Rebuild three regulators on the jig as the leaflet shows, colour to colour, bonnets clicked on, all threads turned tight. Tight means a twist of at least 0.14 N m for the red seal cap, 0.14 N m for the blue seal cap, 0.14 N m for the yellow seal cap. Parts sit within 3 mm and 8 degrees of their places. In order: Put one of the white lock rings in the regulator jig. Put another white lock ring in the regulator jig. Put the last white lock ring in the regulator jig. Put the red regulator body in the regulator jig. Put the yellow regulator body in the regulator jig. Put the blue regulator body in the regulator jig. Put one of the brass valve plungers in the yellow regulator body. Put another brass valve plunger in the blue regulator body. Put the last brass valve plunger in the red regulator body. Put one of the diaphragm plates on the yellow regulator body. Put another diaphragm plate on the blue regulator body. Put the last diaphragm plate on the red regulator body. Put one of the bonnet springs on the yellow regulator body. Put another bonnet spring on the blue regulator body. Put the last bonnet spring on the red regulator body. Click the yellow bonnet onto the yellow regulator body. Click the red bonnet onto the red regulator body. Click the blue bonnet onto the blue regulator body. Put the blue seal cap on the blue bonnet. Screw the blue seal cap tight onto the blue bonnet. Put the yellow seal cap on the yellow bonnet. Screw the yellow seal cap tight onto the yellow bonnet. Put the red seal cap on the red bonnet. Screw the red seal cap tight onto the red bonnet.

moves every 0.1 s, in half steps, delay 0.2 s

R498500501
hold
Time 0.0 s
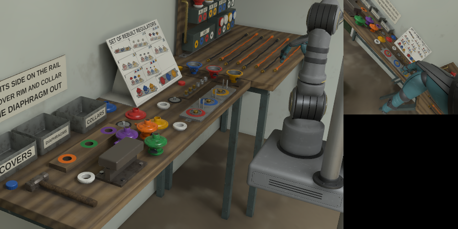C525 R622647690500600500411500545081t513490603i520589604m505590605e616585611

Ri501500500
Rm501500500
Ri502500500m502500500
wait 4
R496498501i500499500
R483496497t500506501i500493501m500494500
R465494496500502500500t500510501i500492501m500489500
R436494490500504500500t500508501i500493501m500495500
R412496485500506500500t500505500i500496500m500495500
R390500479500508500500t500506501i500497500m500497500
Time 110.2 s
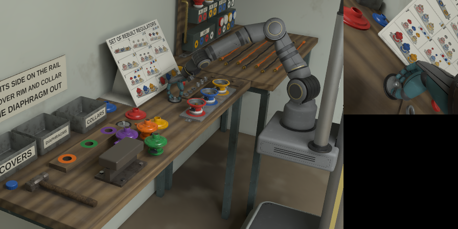C525 R512707739500600500412500547022t513522604i520556606m505557605e608628734

Rt500503500i500494500
Rt500504500i500494500m500495500
Rt500504500i500495500m500495500
Rt500504500i500494500m500495500
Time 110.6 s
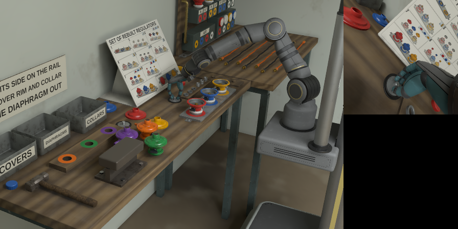C525 R512707739500600500412500547011t513527604i520549606m505552605e608628734

Rt500499500i500499499m500495500
Rt500503499i499497499m500499499
Rt501510497i498496498m500497498
Rt502516495i498494498m500496497
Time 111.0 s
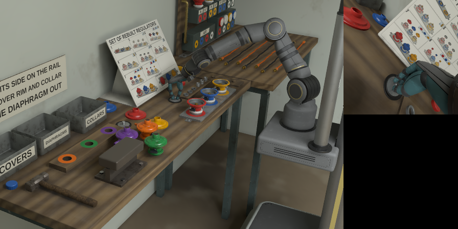C525 R512707739500600500412500547006t512527605i520545606m505547606e608628734

R501490502i498493497m500495497
R501476502i498492497m500494497
R512454506m500493497
R525434511500496500500t501514495
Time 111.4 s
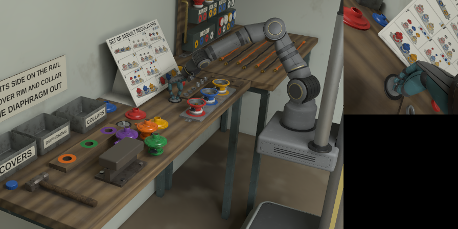C525 R512706739500600500412500547004t513530604i520545606m505548605e609628734

R550422521500494500500
R573424533498492501500
R592440542500490500500t502515494m499492496e596460475
R596458544500490500500e593466468
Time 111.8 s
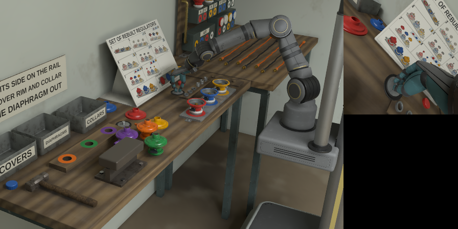C525 R518695742500600500411500545004t512530604i520545606m506548605e619622732

R595470543500490500500e582472460
R591478541499492498500e578482471
R588482540499492498500e580496499
R591484541499490498500
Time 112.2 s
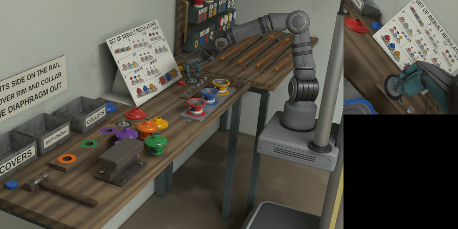C525 R536687750499600500408499539003t513530604i520545606m506548605e635617725

R599482545499490498500
R603486547500490500500
R596502544
R575516535500494500500
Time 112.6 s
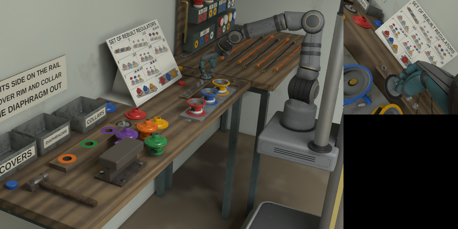C525 R551684756500600500406500534003t513530604i520545606m506548605e652620731

R547526520
R521524509
R505516504
R500508503
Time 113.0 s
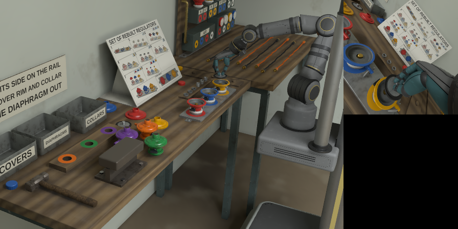C525 R563687761499600500405499531003t513530604i520545606m506548605e662624733

hold
hold
hold
R499508498499500498500
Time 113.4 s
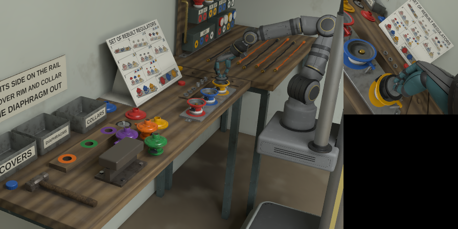C525 R563688762499600500405500531003t513530604i520545606m506548605e662624733

R499516498
R499522498
R497520500
R497518500
R498514501
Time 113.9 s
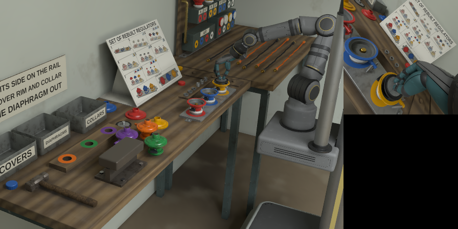C525 R563691761500600499405500531003t513530604i520545606m506548605e661623733

R500510500
R500506500
R500504500
hold
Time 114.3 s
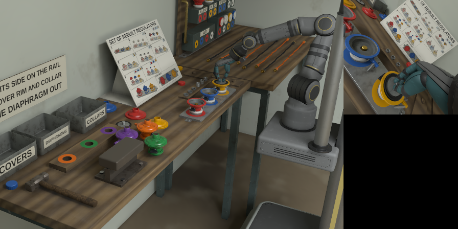C525 R563693761500600499405500531003t513530604i520545606m506548605e660623733

hold
R498500501t501508498i500496499m499496498
Rt500501500i500500501m500499500
R498498501t500499500i500501500m500501500
R498494501t500499500i499502500m501502500
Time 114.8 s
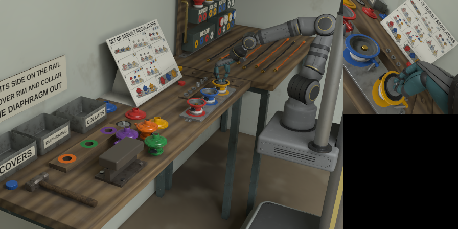C525 R563693761500600499405500531005t513529604i520545606m505548605e660623733

R500480503t500498500i499502499m500503500
R496464508t500498500i500506500m500503500
R488444528500502500500t500491500i501516499m500508500
R479436552502504499500t500492500i501514499
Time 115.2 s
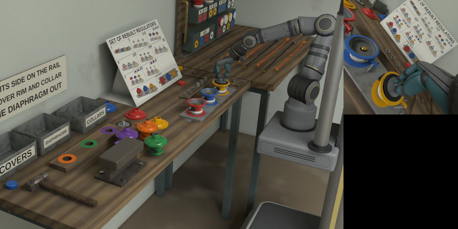C525 R563691762500600499405500531008t512527604i519545606m506551605e661623734

R466448586502508499500t500495500i501511498m500506500
R457468608500508500500i500504499
R451488624500510500500i500501500
R451500627501510502500
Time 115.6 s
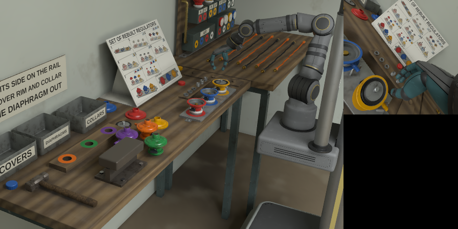C525 R558681774501600500406501535026t512520604i520559605m506558605e655624738

R451506627501510502500
R451508627501510502500
R449508628503510500500
R449510628503510500500
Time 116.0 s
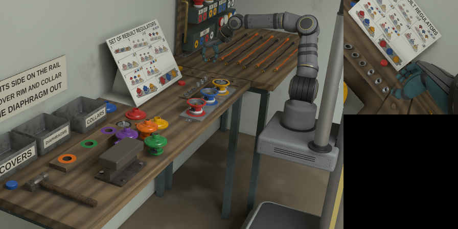C525 R550681796500600499408501540026t512520605i520558605m506559605e643631751

R450514622503510500500
R453520616503508500500
R462528594503506500500
R473532569
